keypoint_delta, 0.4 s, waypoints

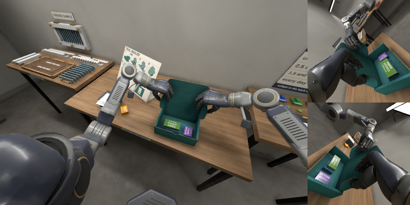R 226 427 376, -25 90 36, -88 -37 30, 37, tips 15 0 124, 21 50 125, 4 53 126, -12 53 122, -27 58 109. L 69 426 433, 43 90 12, -87 37 32, 30, tips 15 -6 124, 21 -51 125, 4 -53 125, -13 -51 122, -28 -56 110. Base. Head 20 46. Camera 627, 0 72 69, 100 0 0

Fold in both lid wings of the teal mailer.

R500500500481492506517508494t501518500i500495498m500498498r500495500l500493500 L500500500522490491478509508t501479498i499506497m500501498r500503500l500506500 B500500500 E499500
